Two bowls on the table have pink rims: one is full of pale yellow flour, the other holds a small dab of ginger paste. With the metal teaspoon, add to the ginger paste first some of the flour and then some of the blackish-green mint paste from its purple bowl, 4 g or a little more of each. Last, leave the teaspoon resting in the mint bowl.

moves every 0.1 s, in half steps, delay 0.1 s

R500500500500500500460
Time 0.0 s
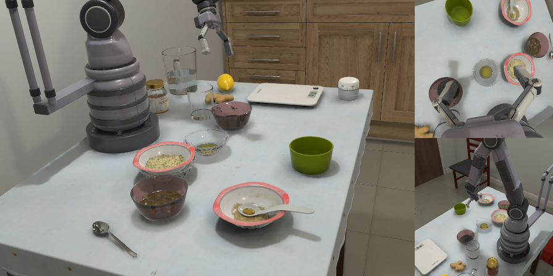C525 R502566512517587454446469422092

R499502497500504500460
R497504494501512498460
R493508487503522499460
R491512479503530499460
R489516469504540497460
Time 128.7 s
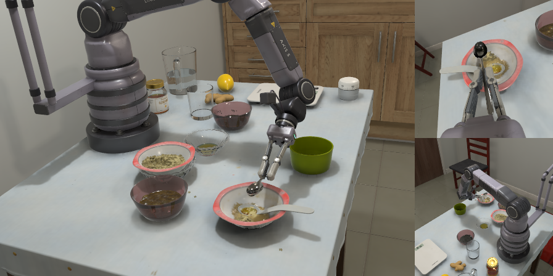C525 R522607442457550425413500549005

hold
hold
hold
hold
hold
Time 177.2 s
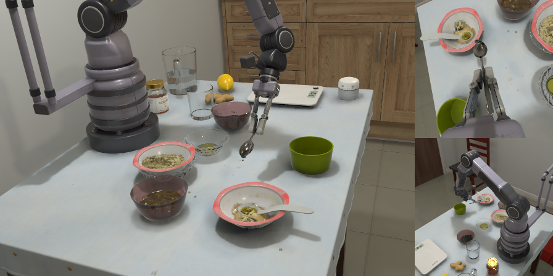C525 R520596477469578445412499548005

R497502626501500498500
R497502626500498500500
R496500625502498501500
R496500625503498499500
R495500627504496500500
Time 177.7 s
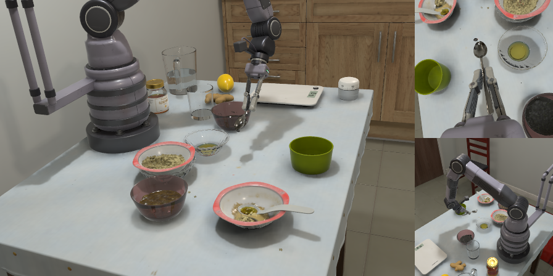C525 R518596510470578445412500547005

R494498624507496499500
R496496621512496495500
R496498612518496492500
R494500599524496490500
R494500581528498486500
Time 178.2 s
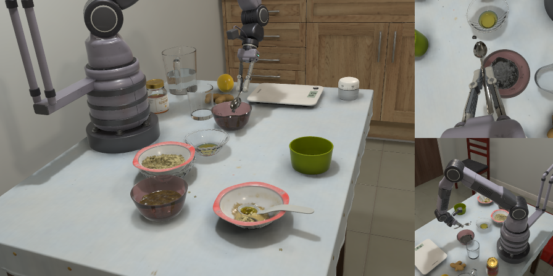C525 R516596543475583450410499543005

R494500561531500485500
R495500538527502488500
R497500521520500493500
R500500509511500497500
R501500503504500497500
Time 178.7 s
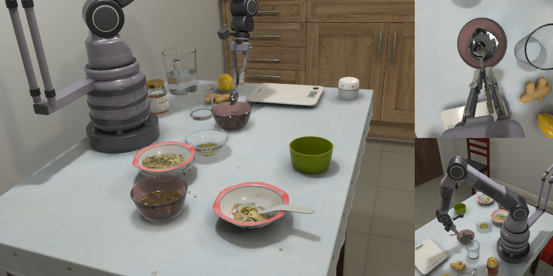C525 R515596557485595471409499542005

hold
hold
hold
hold
hold
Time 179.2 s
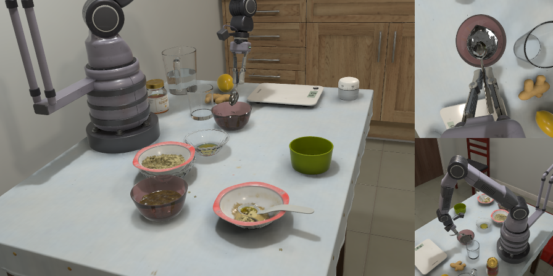C525 R515596558486595472409499542005

hold
hold
hold
hold
hold
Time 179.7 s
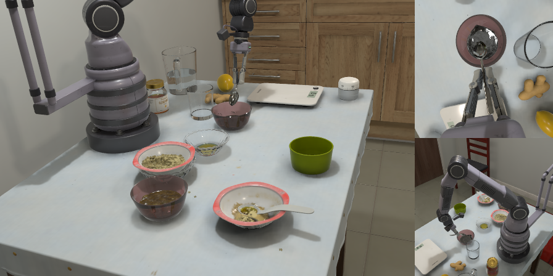C525 R515596558486595472409499542005

hold
hold
hold
hold
hold
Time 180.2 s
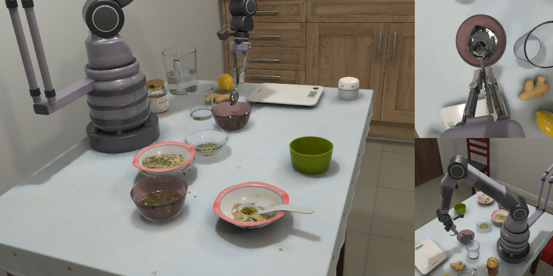C525 R515596558486595472409499542005

hold
hold
hold
hold
hold
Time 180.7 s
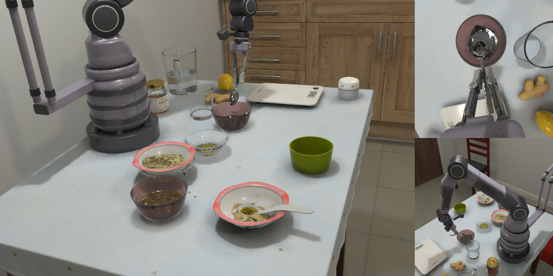C525 R515596558486595472409499542005

hold
hold
hold
hold
hold
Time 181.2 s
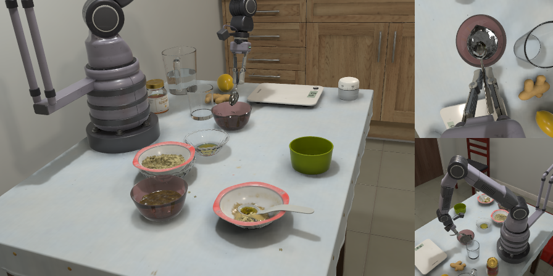C525 R515596558486595472409499542005

hold
hold
hold
hold
hold
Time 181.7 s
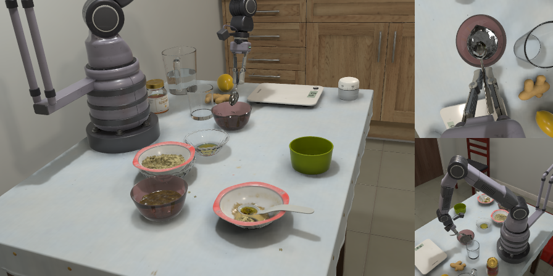C525 R515596558486595472409499542005

hold
hold
hold
hold
hold
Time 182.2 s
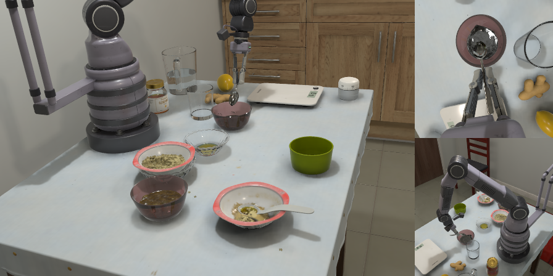C525 R515596558486595472409499542005

hold
hold
hold
hold
hold
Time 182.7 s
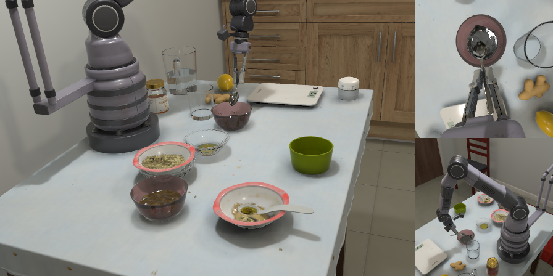C525 R515596558486595472409499542005

hold
hold
hold
hold
hold
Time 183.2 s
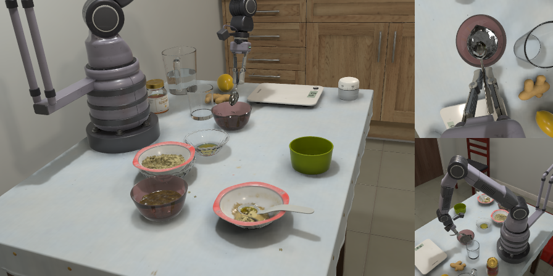C525 R515596558486595472409499542005

hold
hold
hold
hold
hold
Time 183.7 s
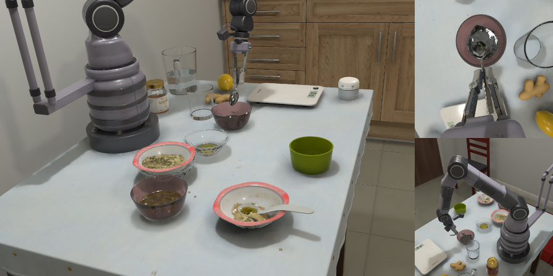C525 R515596558486595472409499542005

hold
hold
hold
hold
hold
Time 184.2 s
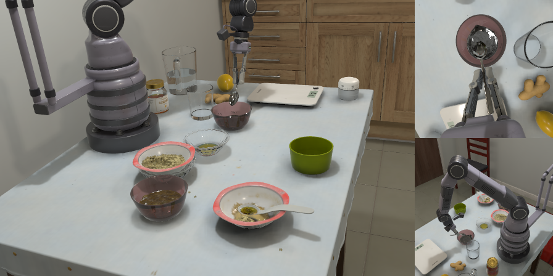C525 R515596558486595472409499542005

hold
hold
hold
hold
hold
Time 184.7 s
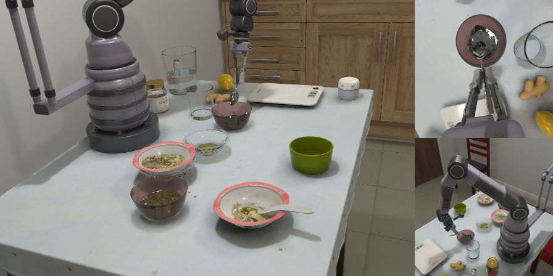C525 R515596558486595472409499542005

hold
hold
hold
hold
hold
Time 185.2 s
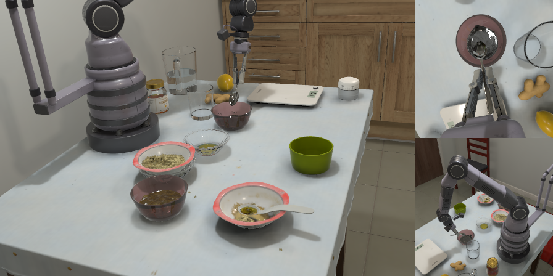C525 R515596558486595472409499542005

hold
hold
hold
hold
hold
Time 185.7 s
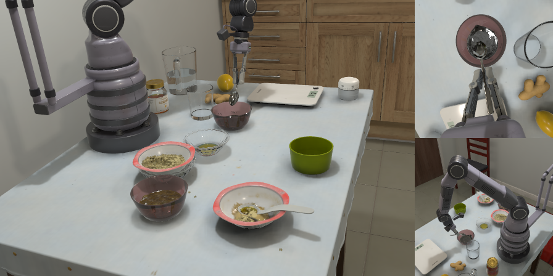C525 R515596558486595472409499542005

hold
hold
hold
hold
hold
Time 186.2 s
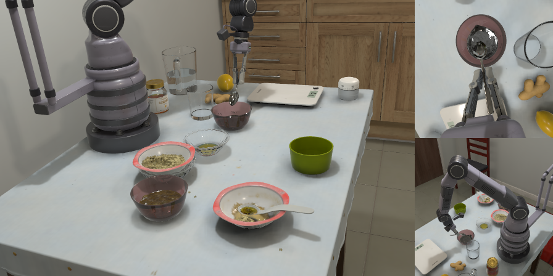C525 R515596558486595472409499542005

hold
hold
hold
hold
hold
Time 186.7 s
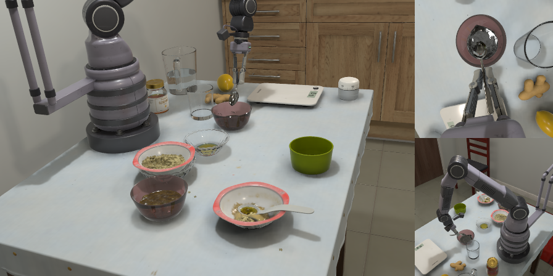C525 R515596558486595472409499542005

hold
hold
hold
hold
hold
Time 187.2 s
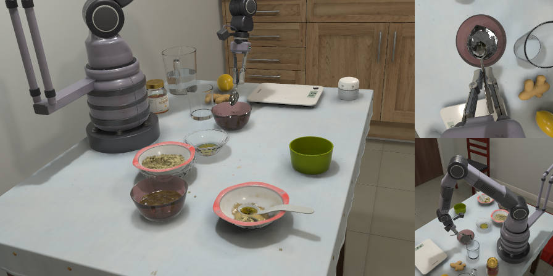C525 R515596558486595472409499542005

hold
hold
hold
hold
hold
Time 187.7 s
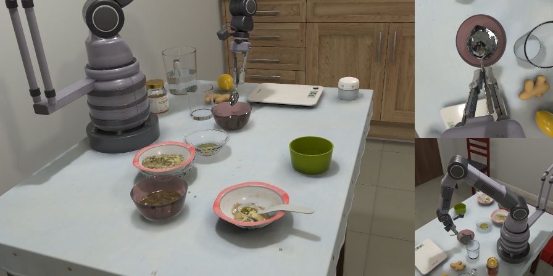C525 R515596558486595472409499542005

hold
hold
hold
hold
hold
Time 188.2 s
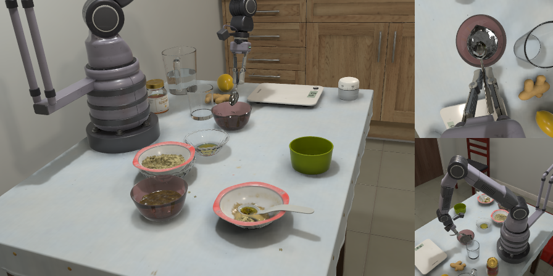C525 R515596558486595472409499542005

hold
hold
hold
hold
hold
